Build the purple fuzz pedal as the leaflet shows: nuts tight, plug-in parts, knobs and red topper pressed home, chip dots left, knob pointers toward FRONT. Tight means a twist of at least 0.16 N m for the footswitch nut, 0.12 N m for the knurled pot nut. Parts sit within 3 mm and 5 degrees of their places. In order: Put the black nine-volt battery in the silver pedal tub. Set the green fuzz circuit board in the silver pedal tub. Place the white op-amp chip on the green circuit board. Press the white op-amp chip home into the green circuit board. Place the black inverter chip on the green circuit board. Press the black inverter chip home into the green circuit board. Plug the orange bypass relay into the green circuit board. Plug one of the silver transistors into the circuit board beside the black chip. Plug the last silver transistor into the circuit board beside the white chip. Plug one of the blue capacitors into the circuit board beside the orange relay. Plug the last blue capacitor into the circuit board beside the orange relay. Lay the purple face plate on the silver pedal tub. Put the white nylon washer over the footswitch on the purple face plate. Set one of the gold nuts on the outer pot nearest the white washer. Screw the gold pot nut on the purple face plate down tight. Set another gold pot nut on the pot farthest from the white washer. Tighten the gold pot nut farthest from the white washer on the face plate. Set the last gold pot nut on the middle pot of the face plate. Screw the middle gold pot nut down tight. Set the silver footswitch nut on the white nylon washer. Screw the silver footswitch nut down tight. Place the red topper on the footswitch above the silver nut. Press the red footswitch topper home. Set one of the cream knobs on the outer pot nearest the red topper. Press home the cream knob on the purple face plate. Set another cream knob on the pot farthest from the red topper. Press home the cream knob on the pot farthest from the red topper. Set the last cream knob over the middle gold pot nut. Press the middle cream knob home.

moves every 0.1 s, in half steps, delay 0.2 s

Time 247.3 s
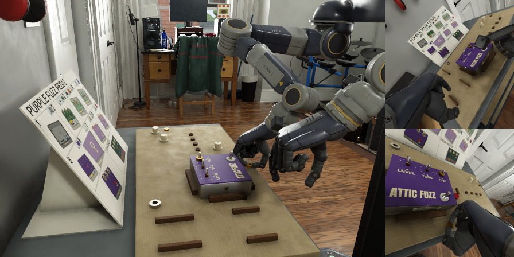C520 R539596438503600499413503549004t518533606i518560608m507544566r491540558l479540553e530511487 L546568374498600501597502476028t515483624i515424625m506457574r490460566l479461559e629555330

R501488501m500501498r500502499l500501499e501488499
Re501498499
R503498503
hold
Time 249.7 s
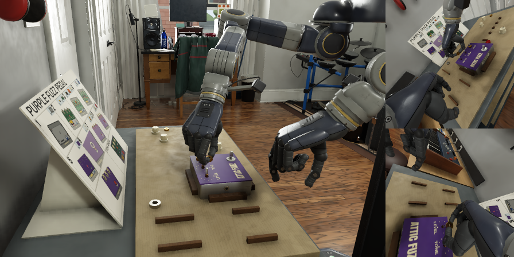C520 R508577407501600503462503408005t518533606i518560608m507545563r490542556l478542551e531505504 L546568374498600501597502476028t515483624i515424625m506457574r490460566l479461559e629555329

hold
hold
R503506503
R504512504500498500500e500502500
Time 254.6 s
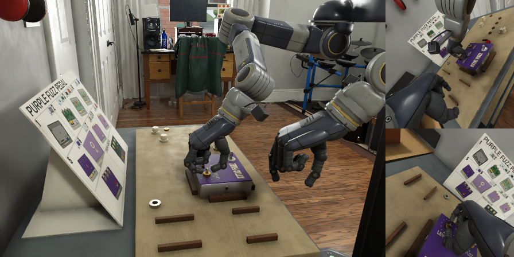C520 R508584407503600502405503469008t518531606i518563608m507543572r490540563l478539557e531504486 L546568374498600501597502476028t515483624i515424625m506457574r490460566l479461559e629555330

R500498500499428499500l500500501
R500498500499434499500
R500498500497438500500
R499498501499440501500
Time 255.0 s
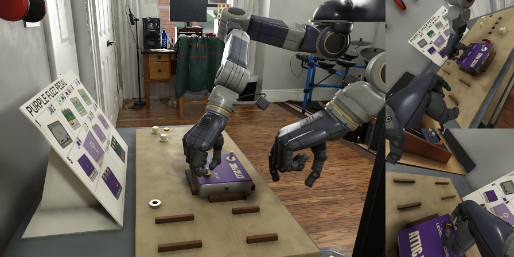C520 R508584407502600503440504420008t518531606i518563608m506543574r490540566l478539559e530503499 L546568374498600501597502476028t515483624i515424625m506457574r490460566l479461559e629555330

R500498500500440500500e498572513
R503500500500456500500
R503500503499480501500
hold
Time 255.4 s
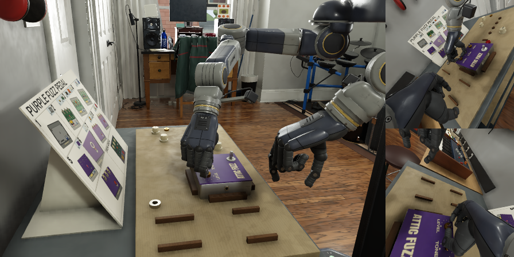C520 R507584407501600502479503402008t518531606i518563608m506543574r490540566l478539559e530514505 L546568374498600501597502476028t515483624i515424625m506457574r490460566l479461559e629555330

hold
R501500501t500502500i500498500
R500502503503502500500t500503499i500498499
Rt501511495i502490495m500500498r500500498l501500499
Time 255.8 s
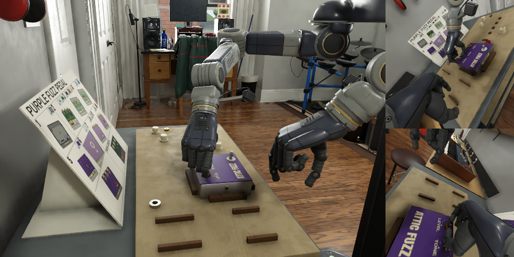C520 R508584407500600502484502401008t518531606i518563608m506543574r490540566l478539559e530517505 L546568374498600501597502476028t515483624i515424625m506457574r490460566l479461559e629555330

Rt500502499i500497499m500501500r499500500l501500500
Rt501509496i502491496m500500498r500500498l500500499
Rt501511495i502490495m500500497r500500497l500500497
R501500501500504500500
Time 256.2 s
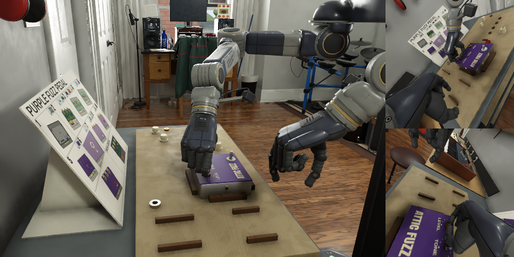C520 R507585407500600503483503401000t518537604i519557605m506543573r490540565l479539559e530517505 L546568374498600501597502476028t515483624i515424625m506457574r490460566l479461559e629555330

R501504501500526500500t500509496i500491496m501500497r500500497
R503510503500552500500t500505498i499494498m501500497r500500497l501501498e499476496
R503514503500564500500t500502499i499496499m500500497l501501498e497496494
R503514503500570500500t500501500i500498500m500500497r500500497l501501498e499526490 Le497498500
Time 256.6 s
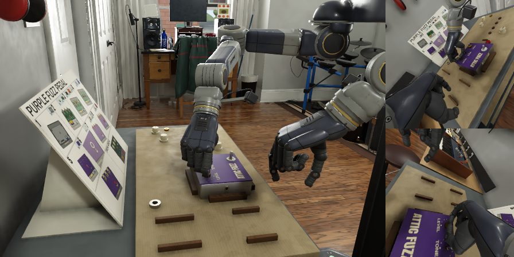C520 R507585407501600503470503405000t518539604i519556605m506543569r490540561l479539556e530515505 L546568374498600501597502476028t515483624i515424625m506457574r490460566l479461559e629555330

R503512503500576500500t500499501i499499500m500500497l500500498e500556483
R501508504501582501500i500501501m500501498r500501498l500501498e500556466
R503508506501592501500t500497502i499503503m500501500r499502500l500501500
R503508506501604501500m500500503r500501503l500500503
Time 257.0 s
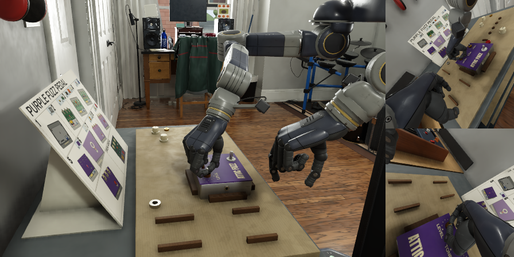C520 R508586407502600502425503434000t517538604i519556605m507543565r490540558l479540553e530519503 L546568374498600501597502476028t515483624i515424625m506457574r490460566l479461559e629555330

R501508504500608500500m500499505r500500504l500499504e507516404
R503508506501610499500m500500505r500499504l500499504e513506398
R504508504503610500500e521506396
R504506504503608500500e528508397
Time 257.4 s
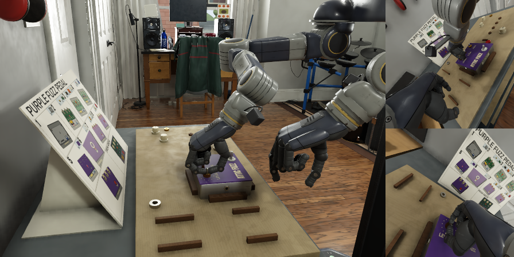C520 R508586407502600499400503504000t517536605i519556605m507543569r490541561l478540556e531524488 L546568374498600501597502476028t515483624i515424625m506457574r490460566l479461559e629555330

R504504504500608500500m500500502r500500502
R506502503500594500500
R506496503501518499500
R501492504501438499500t501500501l501499501
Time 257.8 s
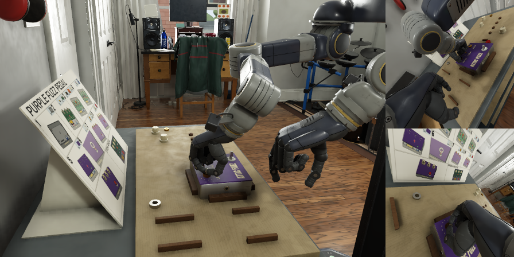C520 R508585407501600498433502574000t517536605i519557606m507544572r490540564l478540557e536526467 L546568374498600501597502476028t515483624i515424625m506457574r490460566l479461559e629555329

R500492506500402500500t501500501m499500502r500500502l501499502
R500494506500394500500i500501500e471488593
R501498501500392500500m500500501l500500501e476482596
R500500500500392500500
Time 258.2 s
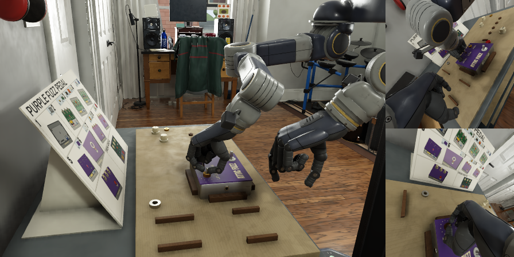C520 R508584407502600499408502539001t518535607i518559608m506544574r490540566l479539559e534526473 L546568374498600501597502476028t515483624i515424625m506457574r490460566l479461559e629555329

R500500500500394497500e492492595
R500498500499396499500
R500498500499404499500e503500572
R500498500499412499500
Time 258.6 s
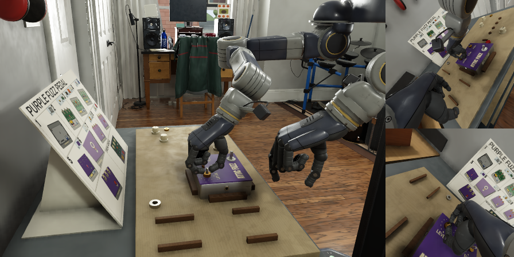C520 R508585407503600503409503460002t518535607i518559608m506544574r490540566l479539560e530523494 L546568374498600501597502476028t515483624i515424625m506457574r490460566l479461559e629555329

R497498500499420499500e505506537
R499500499497424500500
R500502500497426500500
R500506500
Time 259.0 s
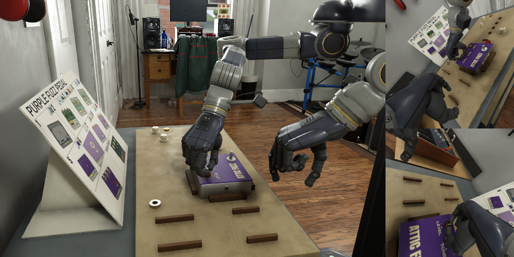C520 R507584407501600504452504412002t518535607i518559608m506544574r490540566l479539560e531523505 L546568374498600501597502476028t515483624i515424625m506457574r490460566l479461559e629555330

R501508501500518500500
R503510503501560501500
R504512504501574501500t500499500
R504510504501578501500
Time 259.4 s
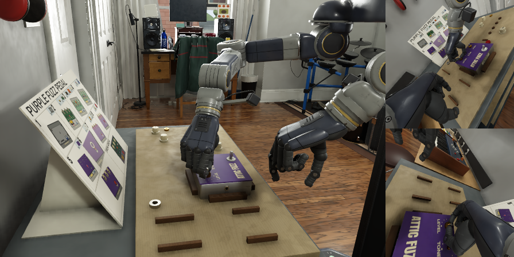C520 R507585407501600503462503408001t517536606i519559607m506544574r490540566l479539560e531526506 L546568374498600501597502476028t515483624i515424625m506457574r490460566l479461559e629555330

R501510504500582500500i499501502
R501510504500592500500i499502503
R503508506501604501500t501498502e500508417
R503508506501610501500i499503504e504504404
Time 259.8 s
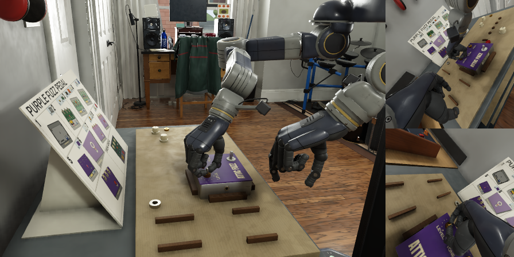C520 R508586407503600501417503445000t517535605i519558606m506544574r490540566l479539560e530524502 L546568374498600501597502476028t515483624i515424625m506457574r490460566l479461559e629555330

R503508503501610501500e513512398
R504508504503610500500i499504504e521516396
R504508504503610500500t501498502e530518396
R504506501501608501500i498505504e537516400
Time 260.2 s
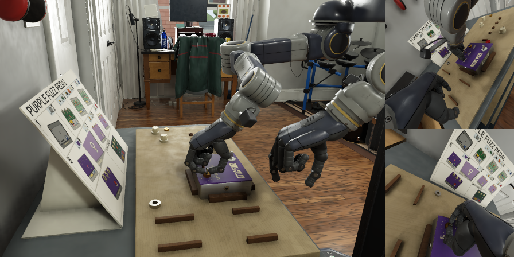C520 R508585407503600499403503522000t517535606i519557606m506544574r490540566l479539560e531526483 L546568374498600501597502476028t515483624i515424625m506457574r490460566l479461559e629555330

R504504501501598501500i498506504
R504498504501528501500t501498502i498506504
R501494504501446501500i498506504
R499494507501404501500t500500501
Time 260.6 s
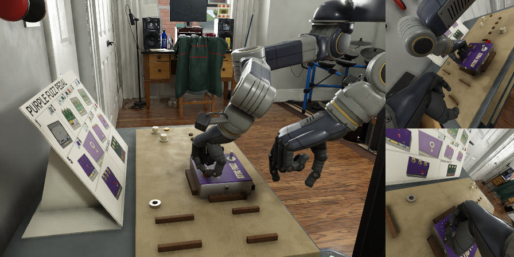C520 R508585407502600498440503580002t518535606i518558607m506544574r490540566l479539560e538528463 L546568374498600501597502476028t515483624i515424625m506457574r490460566l479461559e629555330

R497496506500392500500t500501499
R499496501500392500500i500498499e475486600
R500498500500394500500i501496497
R501498501500394500500e492494597
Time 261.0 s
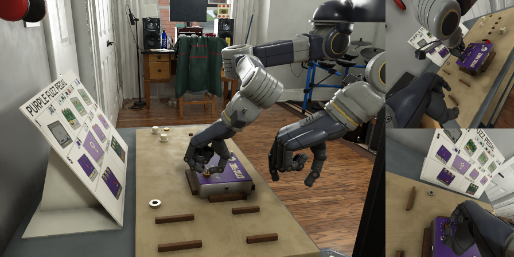C520 R508585408503600500402503521005t518534607i517563611m506544574r490540566l479539560e533528478 L546568374498600501597502475028t515483624i515424625m506457574r490460566l479461559e629555330

R501498501499394499500e498492589
R500498500499402499500
R500498500497412500500
R499498499497418500500e505504537
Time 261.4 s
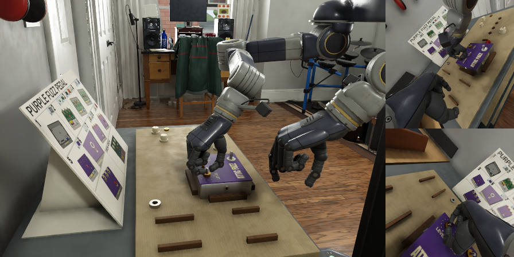C520 R508585408503600503417504445003t518534607i518560608m506544574r490540566l479539560e530525498 L546568374498600501597502476028t515483624i515424625m506457574r490460566l479461559e629555330

R497500500500422500500
R499502501500426500500
R501506501497454500500
R501508501499512501500
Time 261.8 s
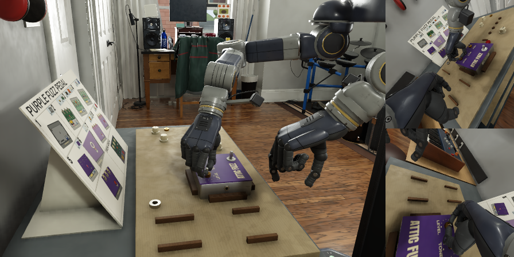C520 R507585407501600504464504407003t518534607i518560608m506544574r490540566l479539560e531526506 L546568374498600501597502476028t515483624i515424625m506457574r490460566l479461559e629555330

R501510504501556501500e499494499
R503512506503574500500
R503510506500582500500
R503510506501586501500
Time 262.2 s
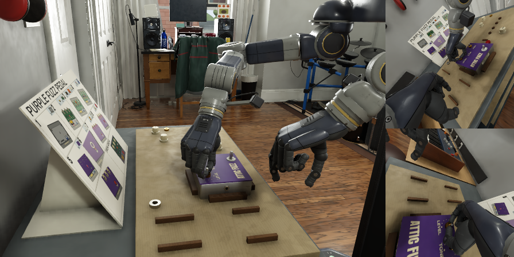C520 R507585407501600502451503413002t517535606i519559607m506544574r490540566l479539560e532528506 L546568374498600501597502476028t515483624i515424625m506457574r490460566l479461559e629555330

R503510506501594501500i499501502e496506439
R503510506501604501500i499501503e498502418
R503508506501608501500e505510405
R503508506501610501500i499502504e514516397
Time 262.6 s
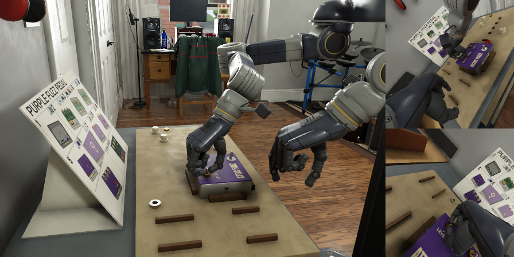C520 R508586407503600501407503462001t517535605i519558606m506544574r490540566l479539560e531528498 L546568374498600501597502476028t515483624i515424625m506457574r490460566l479461559e629555330

R504510504501610501500e521512396
R504508504501610501500e530514396
R506506503500610500500t501500502i499504504e537512400
R506504503501598501500
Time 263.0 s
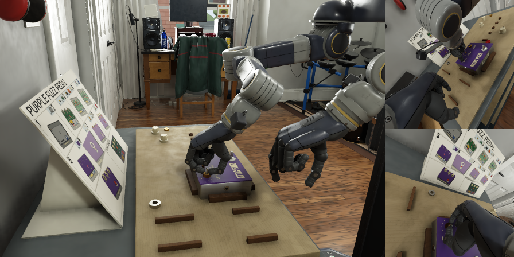C520 R508585407502600499409502541001t517535606i519557607m506544574r490540566l479539560e533529478 L546568374498600501597502476028t515483624i515424625m506457574r490460566l479461559e629555330

R504498504503526500500
R501494504500444500500i498505504
R500494506500404500500t500499500
R500496506501394501500i499503502
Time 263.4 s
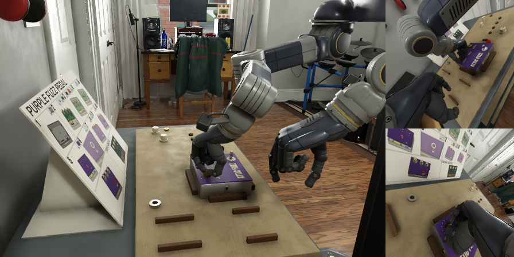C520 R508585407502600499431503572002t518535607i518559608m506544574r490540566l479539560e539531463 L546568374498600501597502476028t515483624i515424625m506457574r490460566l479461559e629555330

R500498503500392500500i500499498e475490600
R500498500500392500500i501497497
R500498500500394500500e490490599
R500498500499394499500
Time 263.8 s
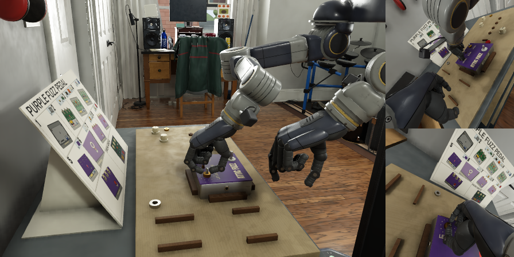C520 R508585408503600501400503501003t518534607i518561610m506544574r490540566l479539560e532530483 L546568374498600501597502476028t515483624i515424625m506457574r490460566l479461559e629555330

R499496501497402500500
R499496501497410500500e505500557
R500498500499414499500
R499500499500420500500
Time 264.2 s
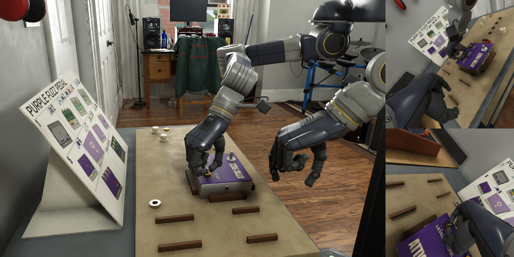C520 R508585407502600503427504431003t518534607i518560608m506544574r490540566l479539560e531530502 L546568374498600501597502476028t515483624i515424625m506457574r490460566l479461559e629555330

R499502499499424501500
R500502500497444500500e503514494
R501502501497474500500
R503500503
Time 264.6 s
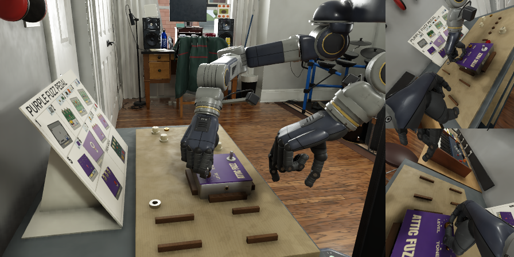C520 R507585407500600503477503403003t518534607i518559608m506544574r490540566l479539560e532531506 L546568374498600501597502476028t515483624i515424625m506457574r490460566l479461559e629555330

hold
hold
hold
R501506504503532500500e500500503
R501510504503564500500
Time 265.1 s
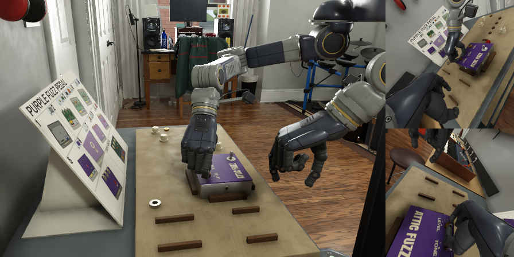C520 R507585407500600502483502401003t518534607i518560608m506544574r490540566l479539560e532532506 L546568374498600501597502476028t515483624i515424625m506457574r490460566l479461559e630555330

R501512504501576501500
R501512504500580500500
R503510506500584500500i499500501
R503510506500590500500t501501500
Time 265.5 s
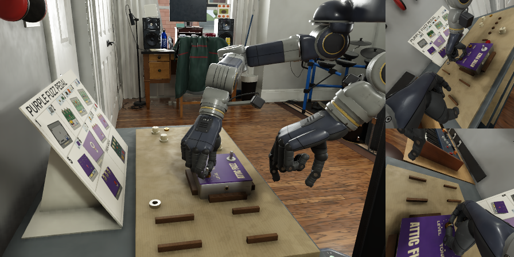C520 R507585407501600503448503415002t517534606i519559607m506544574r490540566l479539560e532530506 L546568374498600501597502476028t515483624i515424625m506457574r490460566l479461559e629555330

R503510506501600501500e499510428
R503510506501608501500t501500501i499500502e503506408
R503508506501610501500e510506398
R504508504501608499500e518508396
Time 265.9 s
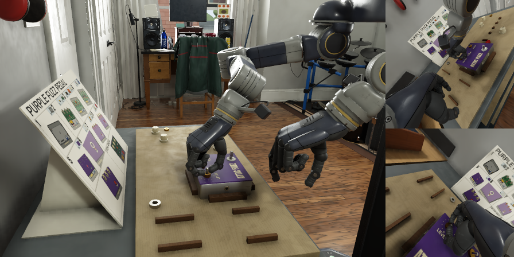C520 R508586407502600501406503466001t517535605i518559606m506544574r490540566l479539560e531532495 L546568374498600501597502476028t515483624i515424625m506457574r490460566l479461559e629555330

R504508504501608499500e527510398
R506508503500610500500t502500502i499502503e535512399
R506504503501608501500e541504401
R506500503503552500500i499503503
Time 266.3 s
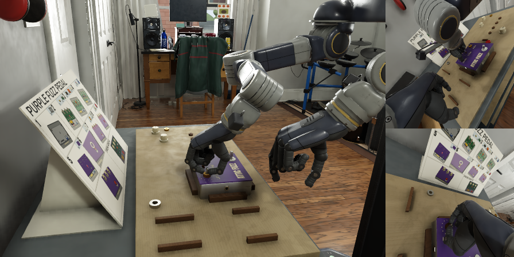C520 R508586407502600499411503545001t517535606i519558607m506544574r490540566l479539560e535533474 L546568374498600501597502476028t515483624i515424625m506457574r490460566l479461559e629555330

R503494503501466499500
R501494504499410499500e467498580
R500496506500394500500t500500499i500501500
R500496503500392500500t499500499i500499498
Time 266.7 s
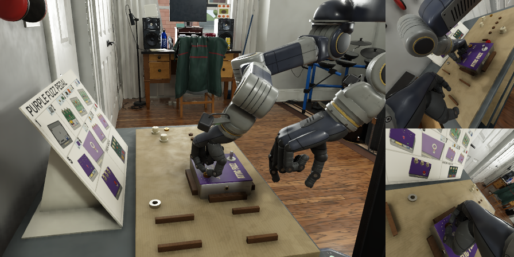C520 R508585407502600499429502571002t519535607i518560609m506544574r490540566l479539560e538533466 L546568374498600501597502476028t515483624i515424625m506457574r490460566l479461559e629555330

R500498500500392500500
R500498500500394500500
R501500501499394499500e496496593
R500498500499400499500
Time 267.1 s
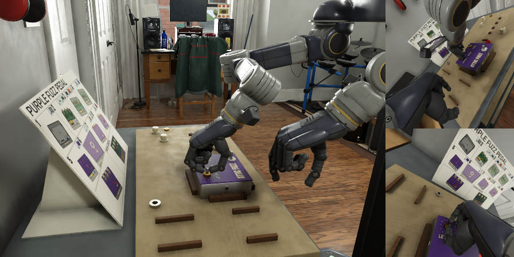C520 R508584407502600501400502497002t518535607i518560608m506544574r490540566l479539560e532533487 L546568374498600501597502476028t515483624i515424625m506457574r490460566l479461559e629555330

R499498501499408499500
R497498500499414499500
R499500499499418499500
R500502500499420499500e501504504
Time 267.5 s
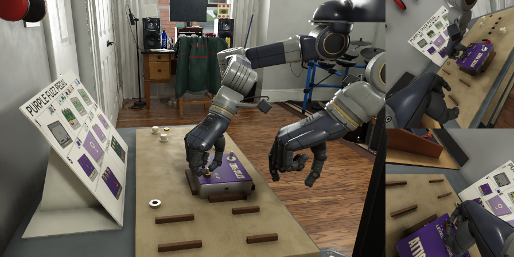C520 R508585407502600503430503429002t518535606i518560608m506544574r490540566l479539560e532532503 L546568374498600501597502476028t515483624i515424625m506457574r490460566l479461559e629555330

R500504500497450500500e499494501
R499506501499512501500
R501510504500558500500
R503510506500576500500
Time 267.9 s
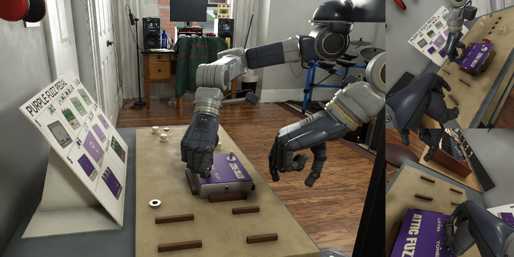C520 R507585407501600503475503403002t518535606i518559608m506544574r490540566l479539560e532532506 L546568374498600501597502476028t515483624i515424625m506457574r490460566l479461559e629555330

R503510506501582501500e495492474
R501510504501586501500i500501502e495498458
R501510504500596500500e497504436
R501508504500606500500t501499502e500508417
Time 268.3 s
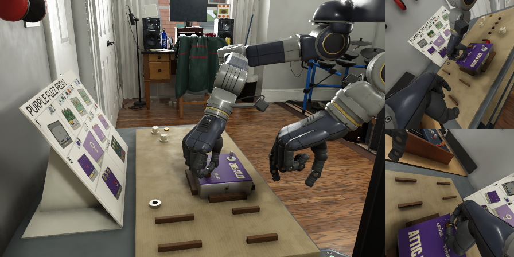C520 R508586407502600502432503427000t517536605i518559606m506544574r490540566l479539560e531530504 L546568374498600501597502476028t515483624i515424625m506457574r490460566l479461559e629555330

R503508506503610500500i499502503e507514401
R504508504503610500500t502498502e514512397
R504508504501610501500t502498502i499503503e522514397
R504508504501610501500i499503504e530510396
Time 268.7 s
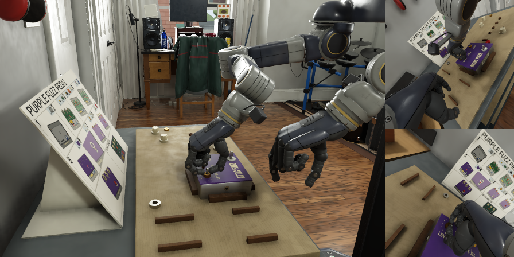C520 R508586407503600500400503494000t517535606i519558606m506544574r490540566l479539560e532531488 L546568374498600501597502476028t515483624i515424625m506457574r490460566l479461559e629555330

R504506501501610501500t502498502
R504504501501594501500
R504498504503518500500i498504504
R501494504503438500500i498505504e477494551
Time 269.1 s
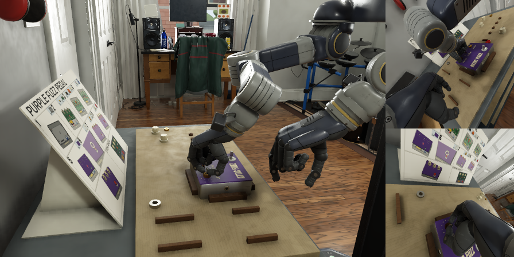C520 R508585407502600498427503568001t518535606i519557607m506544574r490540566l479539560e537532467 L546568374498600501597502476028t515483624i515424625m506457574r490460566l479461559e629555330

R500494506500402500500t499500500i499504502
R500498506500394500500t499501499
R500498503500394500500i500498498
R501498501500394500500i501497497
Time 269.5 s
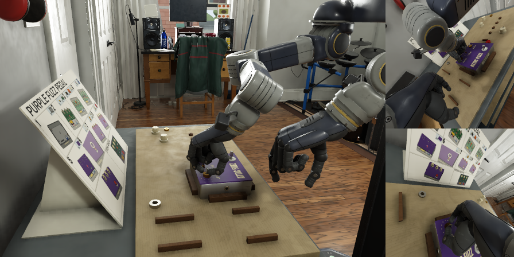C520 R508585407503600499412503548004t519533607i517562611m506544574r490540566l479539560e535531473 L546568374498600501597502476028t515483624i515424625m506457574r490460566l479461559e629555329

R501498501499392499500e493500599
R500498500499394499500
R499496501499402501500e502494568
R500498500497410500500
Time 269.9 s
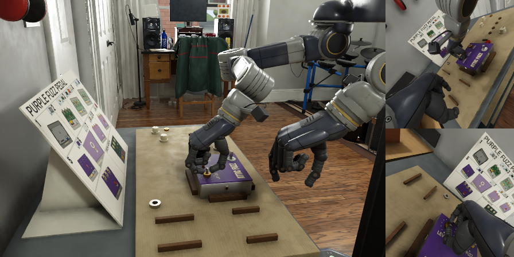C520 R508585407503600502405503469003t518534607i518560608m506544574r490540566l479539560e531532494 L546568374498600501597502476028t515483624i515424625m506457574r490460566l479461559e629555330

R499500499499416499500
R499502499499422499500
R500502500499426499500e501504501
R500506503499470501500
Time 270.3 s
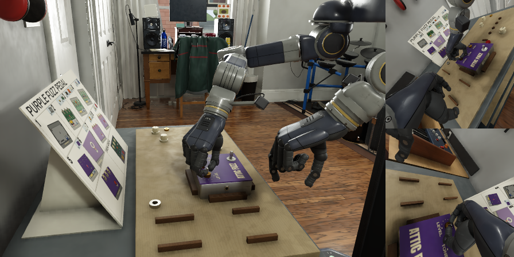C520 R508585407501600503448504415002t518534607i518560608m506544574r490540566l479539560e532531506 L546568374498600501597502476028t515483624i515424625m506457574r490460566l479461559e629555330

R500508503500530503500e496482501
R504510504500566500500e494478497
R503510506501578499500
R503510506501582499500i499500502
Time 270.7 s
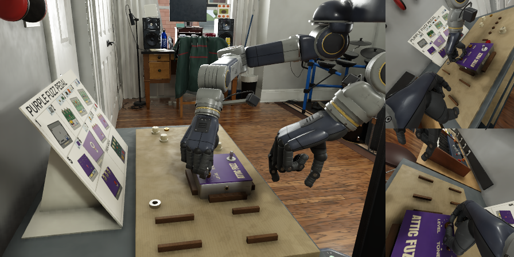C520 R507586407500600503465503406002t517535606i519559607m506544574r490540566l479539560e532530506 L546568374498600501597502476028t515483624i515424625m506457574r490460566l479461559e629556330

R501510504501588501500
R503508506501600501500e498508432
R503508506501608501500i499502503e501506412
R503508506501610501500t501499502e508510400
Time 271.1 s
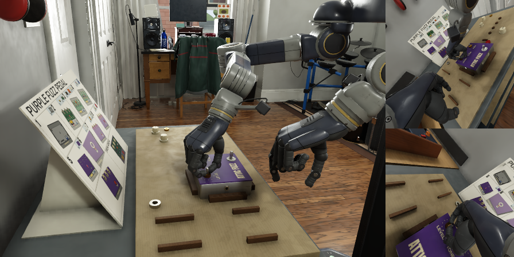C520 R507586407502600501418503443001t517535605i519558606m506544574r490540566l479539560e531529501 L546568374498600501597502476028t515483624i515424625m506457574r490460566l479461559e629556329

R504508504501610501500e517514397
R504508504501608501500i499503503e524512396
R506508503503608500500e532512399
R506506503503610500500t502499502i499504504e541510401
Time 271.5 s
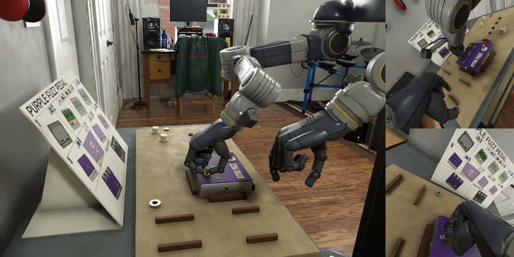C520 R508586407503600499402503520001t517535606i519558607m506544574r490540566l479539560e533530481 L546568374498600501597502476028t515483624i515424625m506457574r490460566l479461559e629555330

R506502503501576501500
R504496504501492501500
R501494504500424500500i499504503
R500496506500398500500t499500500i499503502
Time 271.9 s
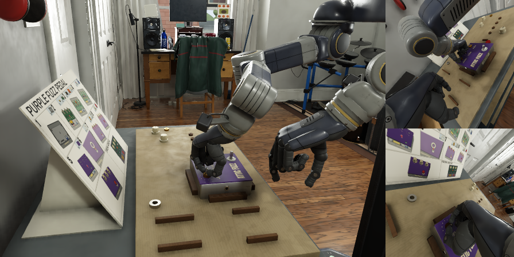C520 R508585407501600498439502579001t518535607i518558608m506544574r490540566l479539560e539531463 L546568374498600501597502476028t515483624i515424625m506457574r490460566l479461559e629555330

R499498504500392500500t499500499i500501500
R500498503500392500500i500498498e478488600
R501498501500394500500i501497497
R500498500500394500500
